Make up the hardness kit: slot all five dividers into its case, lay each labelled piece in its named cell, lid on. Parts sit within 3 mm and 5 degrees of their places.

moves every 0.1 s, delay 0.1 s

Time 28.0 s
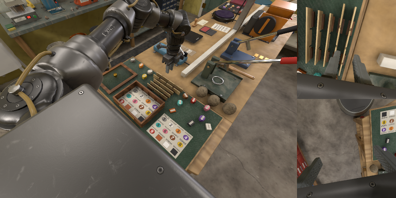C555 R586568250500600500426500567110e631496205 L534640403500600499570501571028e488544370 E542555

hold
hold
L500512500500500500497
L499525500500500500492
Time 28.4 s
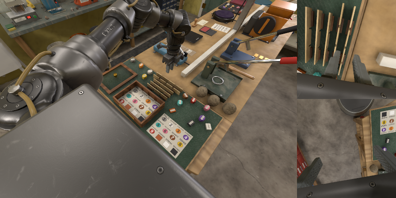C555 R586568250500600501426500567110e631496205 L534639403500600500570500571028e488544370 E542555

L499538499
L500541500e506535497
L499538500
L499528500
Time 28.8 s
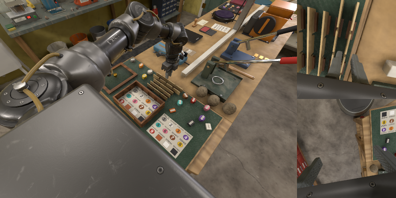C555 R586568250500600501426500567110e631496205 L534655402500600499570501571020e490554369 E542555

L500520500
L500517499
L500510500
L500504500
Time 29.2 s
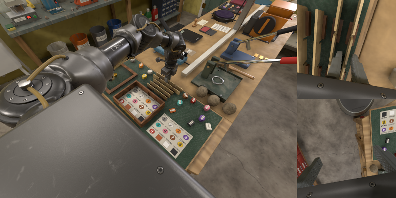C555 R586568250500600501426500567110e631496205 L533663402500600500570500571020e492562367 E542555

hold
L500500500500499500480
hold
L500499500500500500500
